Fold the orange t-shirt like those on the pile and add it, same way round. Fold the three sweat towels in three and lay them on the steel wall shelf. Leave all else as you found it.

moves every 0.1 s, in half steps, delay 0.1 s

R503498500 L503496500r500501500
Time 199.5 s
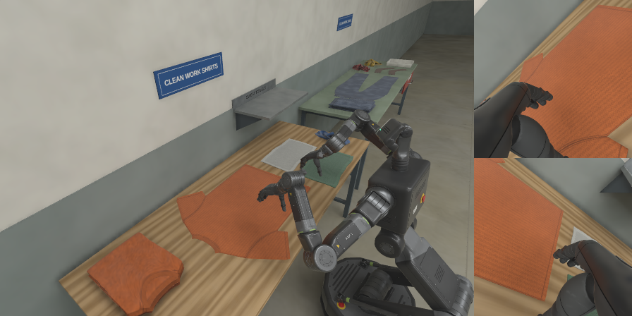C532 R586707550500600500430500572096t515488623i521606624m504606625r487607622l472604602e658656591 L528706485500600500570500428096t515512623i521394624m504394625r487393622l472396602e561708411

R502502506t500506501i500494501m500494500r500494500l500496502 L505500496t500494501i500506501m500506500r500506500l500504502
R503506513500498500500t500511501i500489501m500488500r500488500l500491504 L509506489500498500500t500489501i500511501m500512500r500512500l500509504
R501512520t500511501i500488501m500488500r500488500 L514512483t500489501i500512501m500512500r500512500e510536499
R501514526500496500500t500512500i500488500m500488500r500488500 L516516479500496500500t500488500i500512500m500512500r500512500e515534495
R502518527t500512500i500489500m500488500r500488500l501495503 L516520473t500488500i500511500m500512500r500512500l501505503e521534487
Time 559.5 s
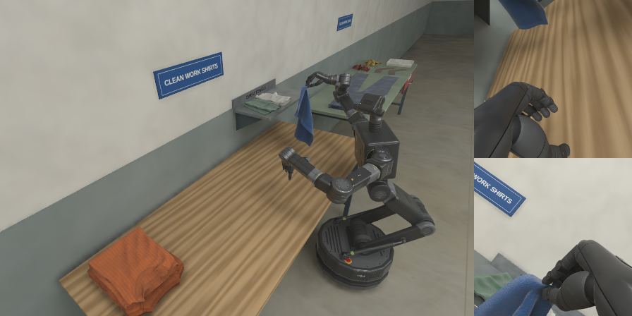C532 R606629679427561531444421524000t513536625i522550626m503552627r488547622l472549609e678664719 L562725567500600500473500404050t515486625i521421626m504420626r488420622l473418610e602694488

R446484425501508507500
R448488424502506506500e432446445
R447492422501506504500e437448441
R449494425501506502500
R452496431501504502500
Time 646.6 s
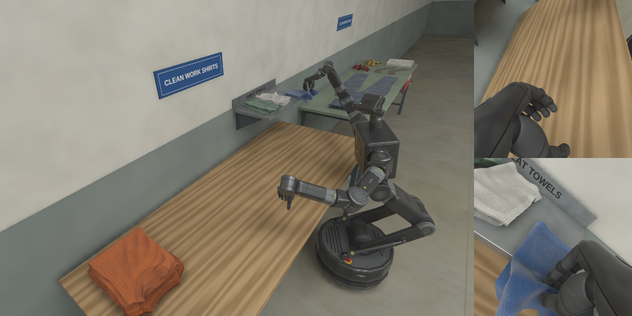C532 R623662745491599507421489560007t516526626i521548625m504550626r488585626l472549609e693679724 L548722502500600500487500401050t515486624i521421625m504420625r487420621l473418610e613697475

Rr500503499
R503500497r500503499
Rr500504499
R502500499499500498500r500504499
R503500500r499504499
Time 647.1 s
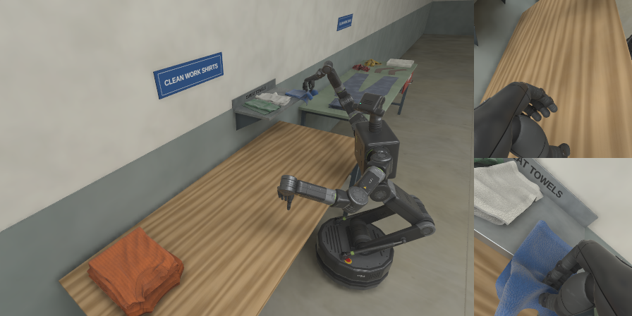C532 R623662745492599506421490560007t516526626i521548625m504550626r488590624l472549609e693679724 L548722502500600500487500401050t515486624i521421625m504420625r487420621l473418610e613697475

Rr499505499
R503500497r499505499
R503500497499500498500r500505499
Rr500505499
Rr500504499
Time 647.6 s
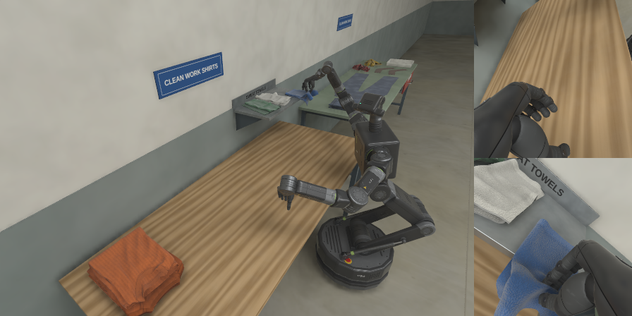C532 R624663745493600505421491560007t516526626i521548625m504549626r487597623l472549609e692679724 L548722502500600500487500401050t515486624i521421625m504420625r487420621l473418610e613697475

R502500499497500500500r500504499
hold
R502500499499500498500
hold
R503500497
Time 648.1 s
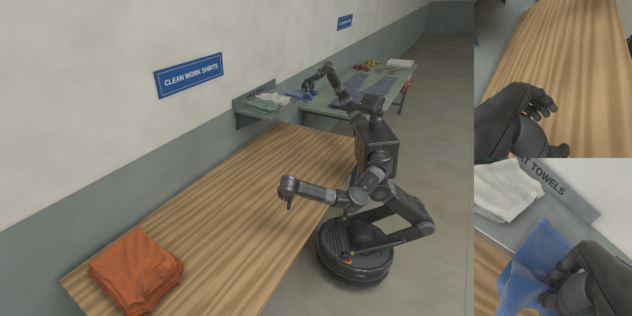C532 R624663745493600504421492561007t516526626i521548625m504549626r488602622l472549609e692679724 L548722502500600500487500401050t515486624i521421625m504420625r487420621l473418610e613697475

R503500497499500498500
R503502500497500497500
R503502500497500497500
R502504499497500497500
R502506499496500495500
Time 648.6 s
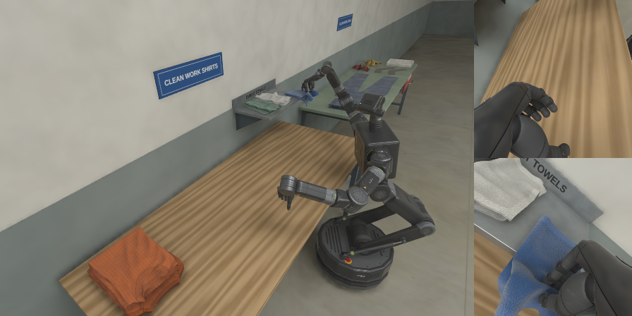C532 R624664745495600503421495561007t516526626i521548625m504549626r488602622l472549609e692679724 L548722502500600500487500401050t515486624i521421625m504420625r487420621l473418610e613697475

R500508500495500494500
R500506500495500494500
R500506500495500494500
R503506500496500495500
R503508500496500495500
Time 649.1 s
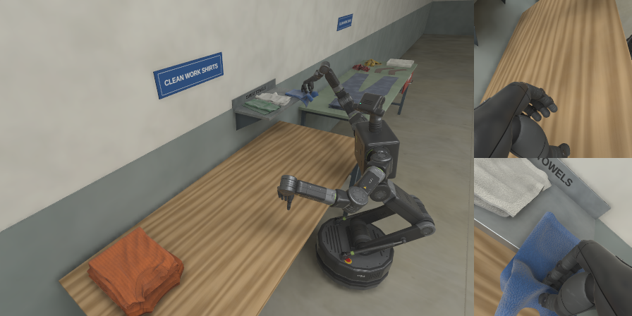C532 R623666744500600498421501561007t516526626i521548625m504549626r488602622l472549609e691678724 L548722502500600500487500401050t515486624i521421625m504420625r487420621l473418610e613697475

R503506500496500495500e502496499
R502504499496500495500e502494499
hold
R502500499
hold
R503500500r500499500
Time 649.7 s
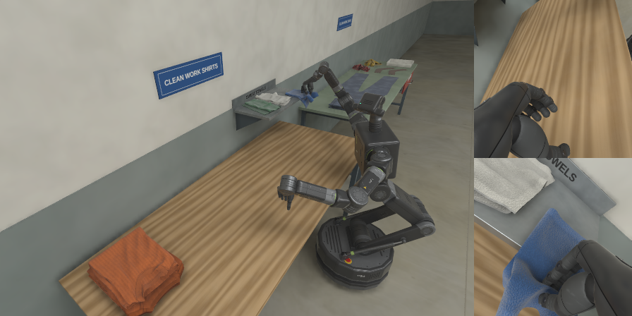C532 R624668744503600496421505561007t516526626i521548625m504549626r487602621l472549609e691678724 L548722502500600500487500401050t515486624i521421625m504420625r487420621l473418610e613697475

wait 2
R498500501
R495500504
R492498506
R491498508
R488500508
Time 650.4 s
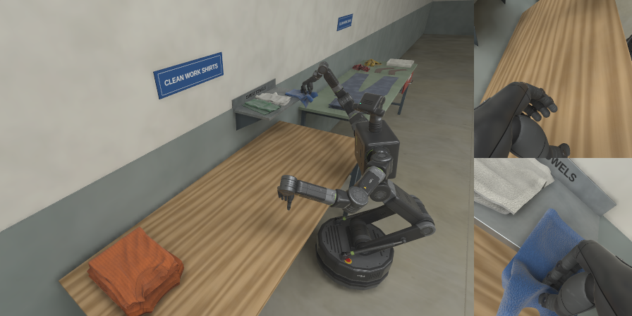C532 R623668745503600496421505561007t516526626i521548625m504549626r488601621l472549609e690677724 L548722502500600500487500401050t515486624i521421625m504420625r487420621l473418610e613697475

R488500508
R487498509
R487498509
R485500510
R485500510
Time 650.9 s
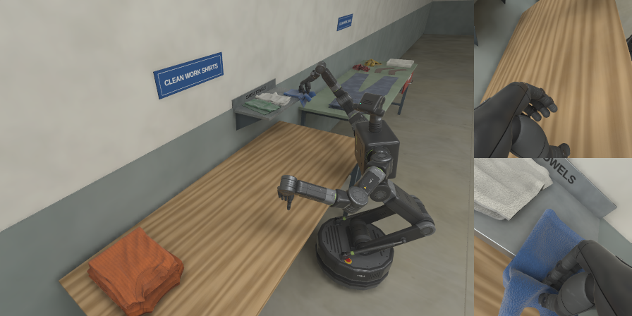C532 R619668747503600496421505561007t516526626i521548625m504549626r488601621l472549609e688676724 L548722502500600500487500401050t515486624i521421625m504420625r487420621l473418610e613697475

R485500510
R485500510
R485500510
R485502510
R486504512
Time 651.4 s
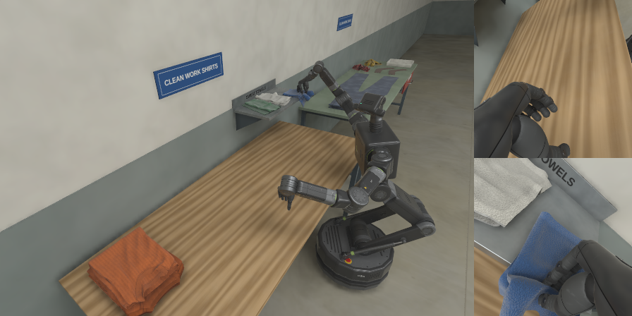C532 R616667749503600496421505561007t516525626i521547625m504548626r488600622l472549609e685674723 L548722502500600500487500401050t515486624i521421625m504420625r487420621l473418610e613697475

R489506512
hold
hold
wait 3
R495508507
Rt498502499
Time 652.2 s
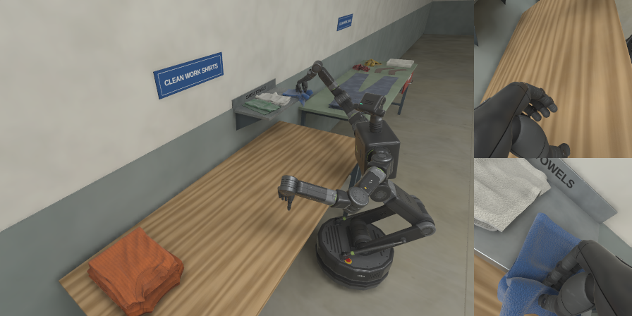C532 R614667750503600496421505560007t515525626i521547624m504548626r488601621l472549609e683673723 L548722502500600500487500401050t515486624i521421625m504420625r487420621l473418610e613697475

Rt497494500
Rt496491500
Rt495488500
Rt496488499
Rt497488499
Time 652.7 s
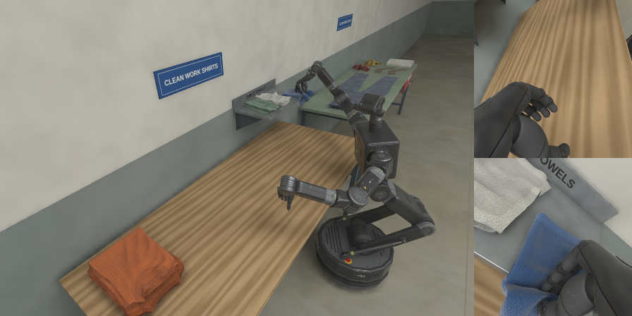C532 R613668751503600496421505561015t512512626i520541622m505543623r488601621l472549609e683673723 L548722502500600500487500401050t515486624i521421625m504420625r487420621l473418610e613697475

Rt498488498
Rt498488498
Rt498489498
Rt498491498
Rt498491497
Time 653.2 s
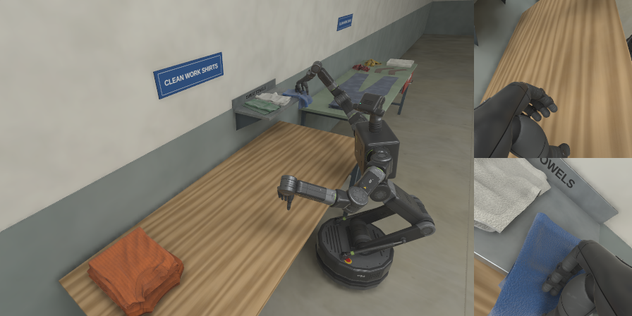C532 R613668751503600496421505561033t508494624i520541622m505543623r488601621l472549609e683673723 L548722502500600500487500401050t515486624i521421625m504420625r487420621l473418610e613697475

Rt498490496
Rt499490496
hold
Rt500495498
hold
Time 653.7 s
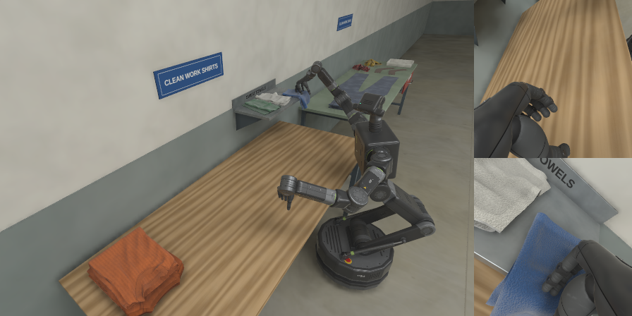C532 R613668751503600496421505561047t506480619i520541622m505543623r488601621l472549609e683673723 L548722502500600500487500401050t515486624i521421625m504420625r487420621l473418610e613697475

hold
hold
hold
hold
hold
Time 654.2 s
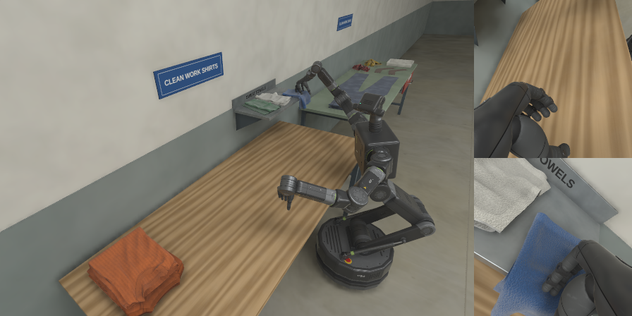C532 R613668751503600496421505561049t506478618i520541622m505543623r488601621l472549609e683673723 L548722502500600500487500401050t515486624i521421625m504420625r487420621l473418610e613697475

hold
hold
hold
hold
hold
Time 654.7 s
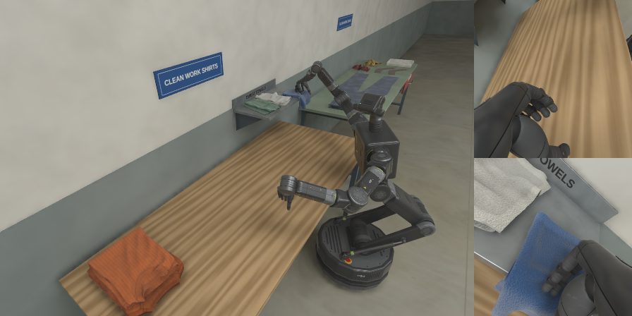C532 R613668751503600496421505561049t506478618i520541622m505543623r488601621l472549609e683673723 L548722502500600500487500401050t515486624i521421625m504420625r487420621l473418610e613697475

hold
hold
hold
hold
hold
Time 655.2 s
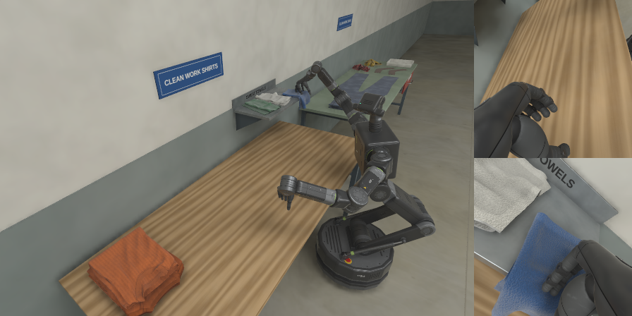C532 R613668751503600496421505561049t506478618i520541622m505543623r488601621l472549609e683673723 L548722502500600500487500401050t515486624i521421625m504420625r487420621l473418610e613697475

hold
hold
hold
hold
hold
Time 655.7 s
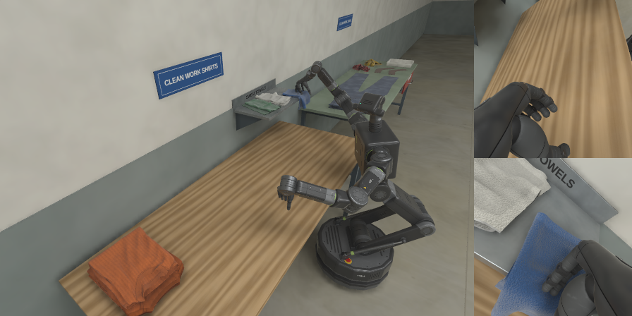C532 R613668751503600496421505561049t506478618i520541622m505543623r488601621l472549609e683673723 L548722502500600500487500401050t515486624i521421625m504420625r487420621l473418610e613697475

hold
hold
hold
hold
hold
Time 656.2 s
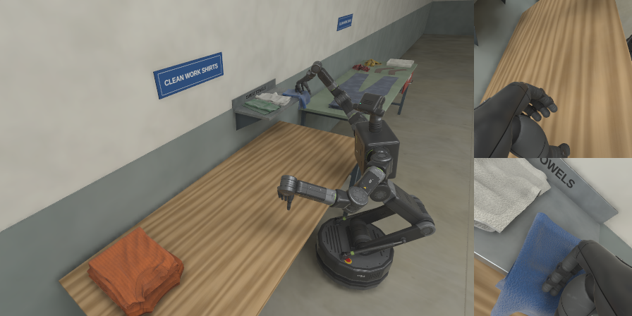C532 R613668751503600496421505561049t506477618i520541622m505543623r488601621l472549609e683673723 L548722502500600500487500401050t515486624i521421625m504420625r487420621l473418610e613697475

hold
hold
hold
hold
hold
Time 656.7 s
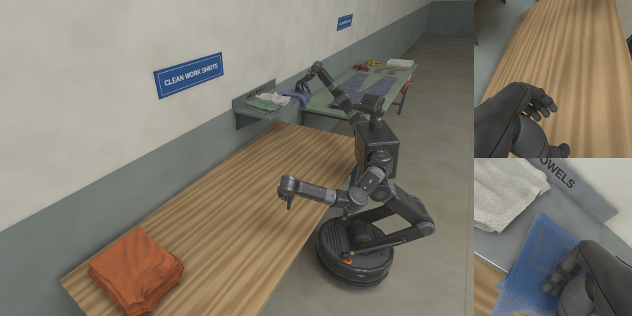C532 R613668751503600496421505561049t506477618i520541622m505543623r488601621l472549609e683673723 L548722502500600500487500401050t515486624i521421625m504420625r487420621l473418610e613697475

hold
hold
hold
hold
hold
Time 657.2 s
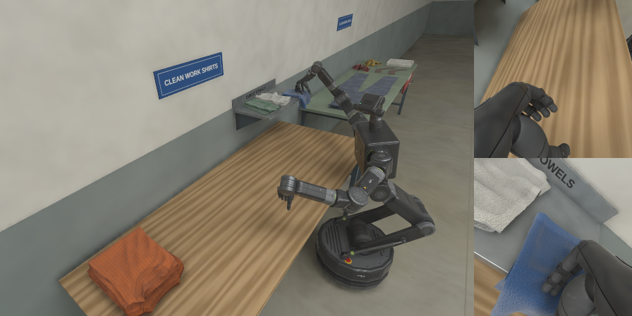C532 R613668751503600496421505561049t506477618i520541622m505543623r488601621l472549609e683673723 L548722502500600500487500401050t515486624i521421625m504420625r487420621l473418610e613697475

hold
hold
hold
R503500500503500500500
R501502502504500499500
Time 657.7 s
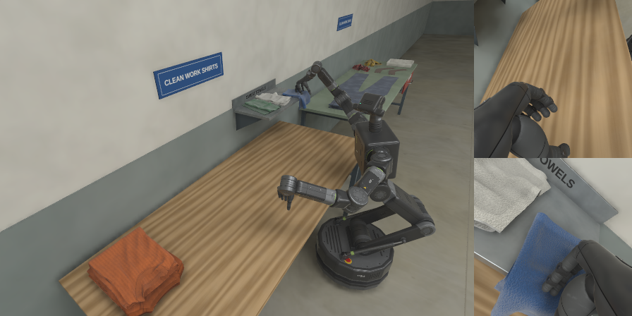C532 R613668751503600496421505561049t506477618i520541622m505543623r488601621l472549609e683673723 L548722502500600500487500401050t515486624i521421625m504420625r487420621l473418610e613697475

R500502503506500498500
R498502501506502498500
R497502503506502498500
R495502504504500499500
R494502505504500499500
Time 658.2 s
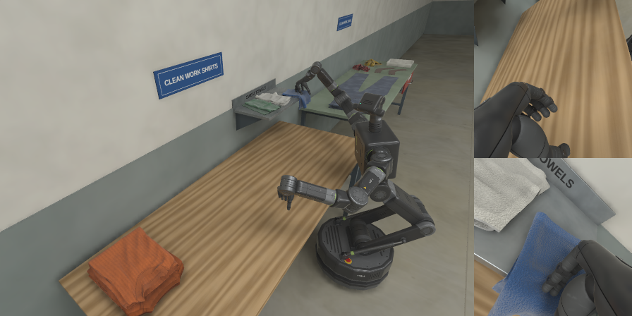C532 R612668752505600501421503562049t506477618i520540622m505542623r488600621l472549609e683673723 L548722502500600500487500401050t515486624i521421625m504420625r487420621l473418610e613697475

R495502507
R494502508500502500500
R492502509t500501500
R492502509500502500500
R491500511500504500500
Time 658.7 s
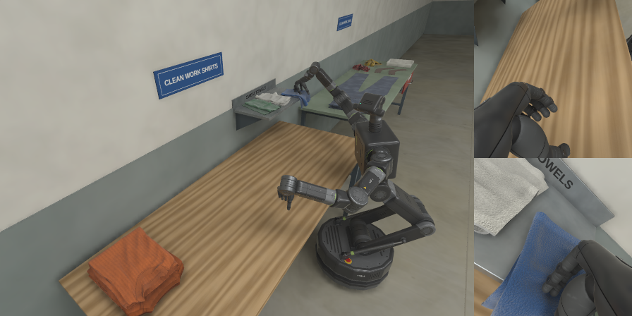C532 R611668753505600502422502562048t506477618i520540622m505542623r488600621l472549609e682673722 L548722502500600500487500401050t515486624i521421625m504420625r487420621l473418610e613697475

R486500512t500502501
R485502513500504500500t500503501
R485502513t500502501
R485500513500504500500
R485500513t500501500
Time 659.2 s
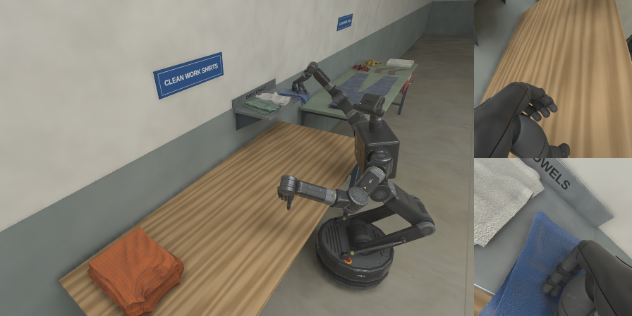C532 R607668756506600502423503564045t506481619i520540622m505542623r488600621l472549609e678671722 L548722502500600500487500401050t515486624i521421625m504420625r487420621l473418610e613697475

R485502516500504500500e492488494
R485502516500504500500
R485500516501504502500t500501501
R483502514500504500500t500502501
R483500514500504500500t500501500
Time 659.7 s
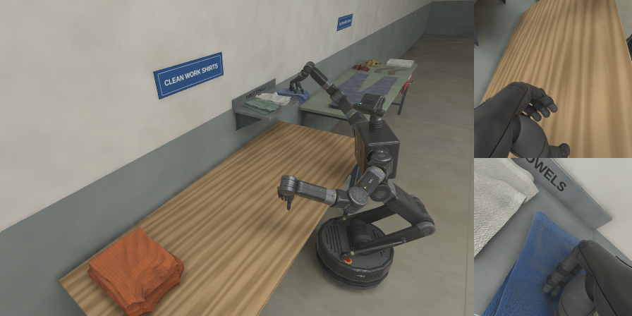C532 R603668759506600502425503566044t506482619i520540622m505542622r488600621l472549609e674668720 L548722502500600500487500401050t515486624i521421625m504420625r487420621l473418610e613697475

R485500516500504500500t500499499
R486502515500504500500t500499500
R488502513498504501500t500501501
R488500510
R492502509500502500500t500499499
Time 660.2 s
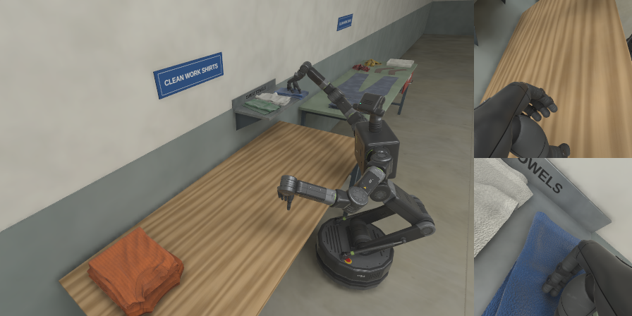C532 R598668763506600502428503569044t506482619i520540622m505542622r488600621l472549609e669665718 L548722502500600500487500401050t515486624i521421625m504420625r487420621l473418610e613697475

R495502507
Rt500498499
Rt500501501
Rt500502501
Rt500501500
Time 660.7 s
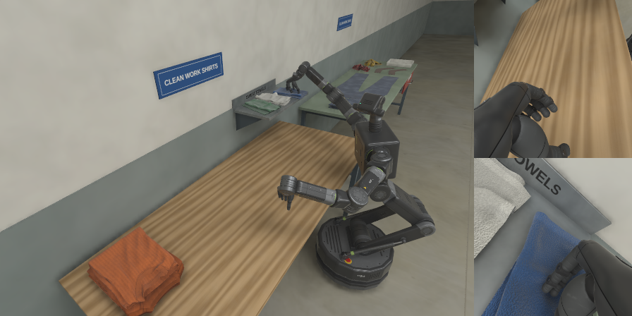C532 R596668764506600502428503570045t506481619i520540622m505542622r488600621l472549609e667664717 L548722502500600500487500401050t515486624i521421625m504420625r487420621l473418610e613697475

R501500502t500499499
R498500504t500499500
R497502505t500501501
R492502506
R491500508t500499500
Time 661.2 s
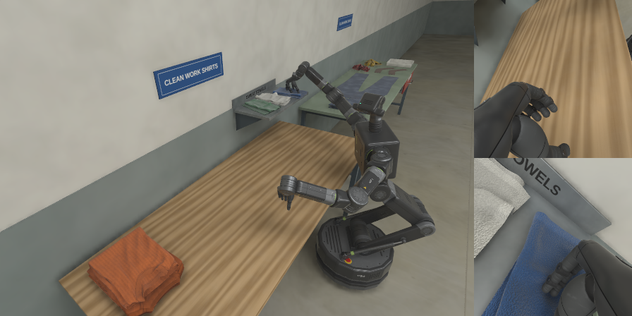C532 R595668765506600502428503570044t506481619i520540622m505542622r488600621l472549609e666664716 L548722502500600500487500401050t515486624i521421625m504420625r487420621l473418610e613697475

R489500509500502500500
R489502509t500498499
R488502510t499496498
R489502512
R489500509t500499499
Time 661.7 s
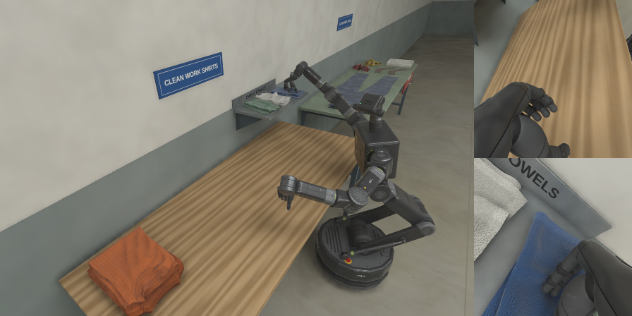C532 R592668767506600502429503570046t506480619i520540622m505542622r488600621l472549609e662662714 L548722502500600500487500401050t515486624i521421625m504420625r487420621l473418610e613697475

R489500509
R489502509
R492502509t500503501
R495500507
R497500505
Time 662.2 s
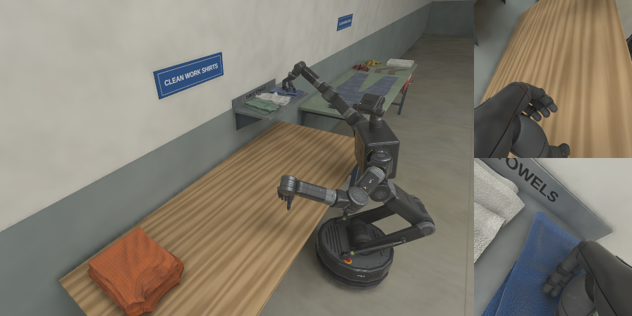C532 R589668769506600502429503570047t506479618i520540622m505542622r488600621l472549609e656659710 L548722502500600500487500401050t515486624i521421625m504420625r487420621l473418610e613697475

Rt500502501
hold
hold
R503494500500500503500
R503488500500500506500
R506480500501500507500
